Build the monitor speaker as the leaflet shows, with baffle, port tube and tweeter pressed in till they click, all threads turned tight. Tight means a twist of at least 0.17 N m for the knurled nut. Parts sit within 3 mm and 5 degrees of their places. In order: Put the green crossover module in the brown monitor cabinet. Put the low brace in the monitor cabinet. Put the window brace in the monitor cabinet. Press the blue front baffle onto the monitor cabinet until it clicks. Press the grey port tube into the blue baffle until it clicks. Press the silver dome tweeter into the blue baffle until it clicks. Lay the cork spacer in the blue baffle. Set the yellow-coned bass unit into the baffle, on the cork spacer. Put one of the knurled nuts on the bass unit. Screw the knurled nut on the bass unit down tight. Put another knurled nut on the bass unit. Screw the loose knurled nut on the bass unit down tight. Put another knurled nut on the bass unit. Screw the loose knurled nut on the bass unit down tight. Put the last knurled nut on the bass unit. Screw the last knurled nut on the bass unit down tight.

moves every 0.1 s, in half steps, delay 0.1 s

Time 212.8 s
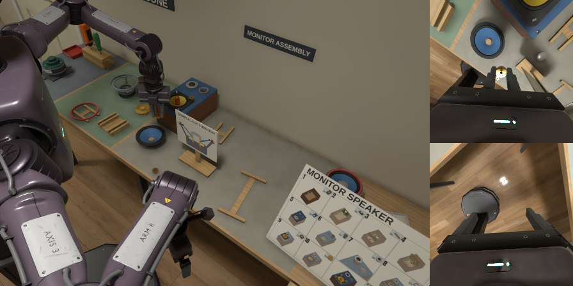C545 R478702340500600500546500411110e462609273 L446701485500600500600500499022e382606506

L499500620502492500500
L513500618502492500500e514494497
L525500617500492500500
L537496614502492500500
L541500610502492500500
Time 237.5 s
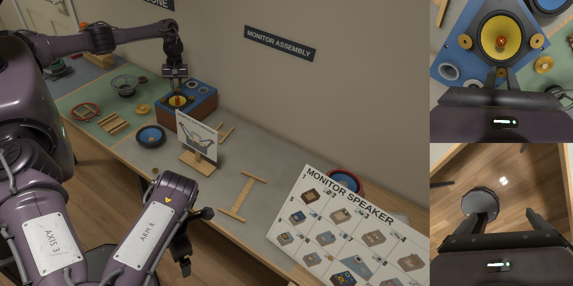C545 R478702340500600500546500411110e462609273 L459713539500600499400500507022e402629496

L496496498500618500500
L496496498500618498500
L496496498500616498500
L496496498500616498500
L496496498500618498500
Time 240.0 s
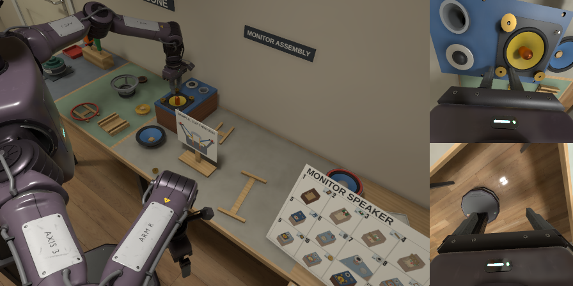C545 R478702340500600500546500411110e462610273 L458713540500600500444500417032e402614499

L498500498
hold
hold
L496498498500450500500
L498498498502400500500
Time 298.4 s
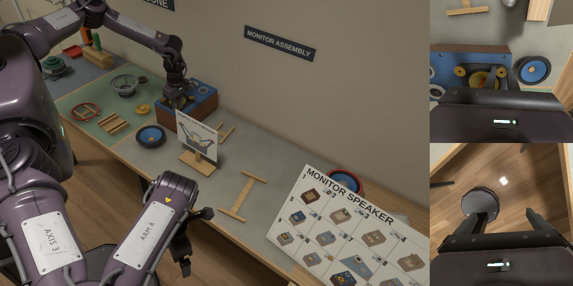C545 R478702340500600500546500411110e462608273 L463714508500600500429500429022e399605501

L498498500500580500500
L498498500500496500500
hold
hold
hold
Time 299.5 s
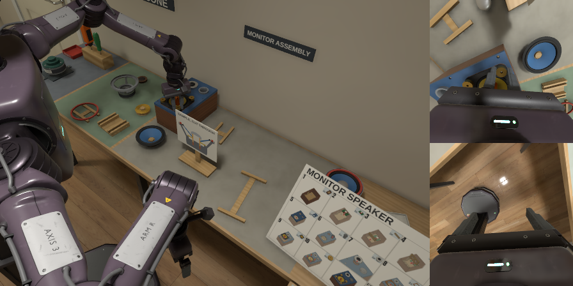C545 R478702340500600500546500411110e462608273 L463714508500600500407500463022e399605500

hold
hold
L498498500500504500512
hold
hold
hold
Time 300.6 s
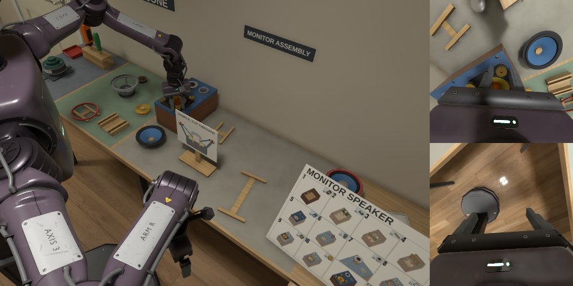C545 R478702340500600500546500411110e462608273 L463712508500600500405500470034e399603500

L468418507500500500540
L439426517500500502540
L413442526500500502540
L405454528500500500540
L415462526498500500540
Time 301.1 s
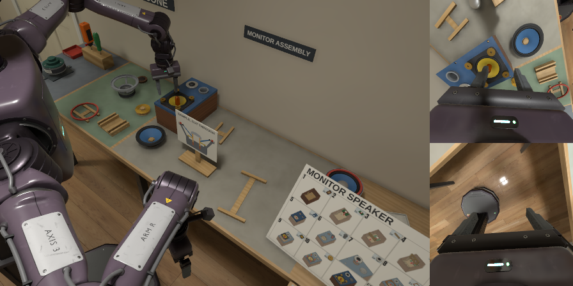C545 R478702340500600500546500411110e462608273 L451693512500600501405500470064e382594505

L437472519498500500536
L458482512
L480490505
L494496500
hold
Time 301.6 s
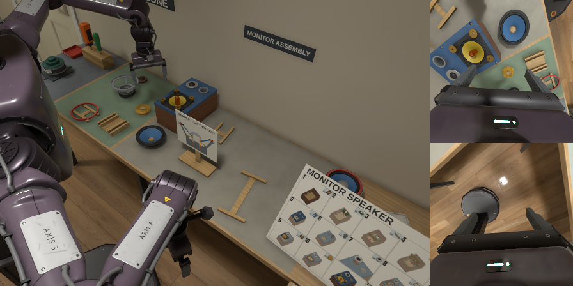C545 R478702341500600500546500411110e462608273 L436686517501600500404501470110e366594507

hold
hold
hold
L498498498
hold
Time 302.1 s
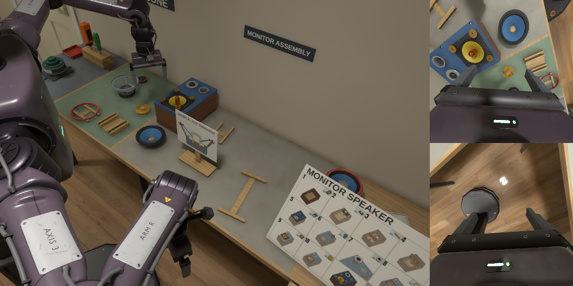C545 R478702341500600500546500411110e462608273 L436686517501600500405501470110e366594507

hold
hold
hold
hold
hold
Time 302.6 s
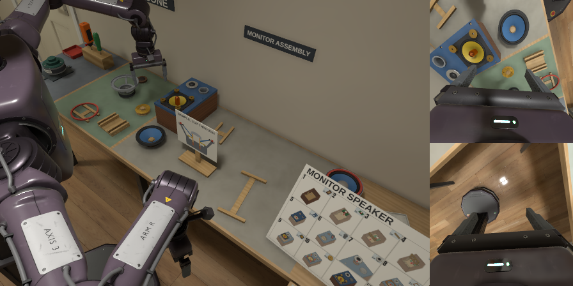C545 R478702341500600500546500411110e462608273 L436686517501600500405501470110e366594507

done
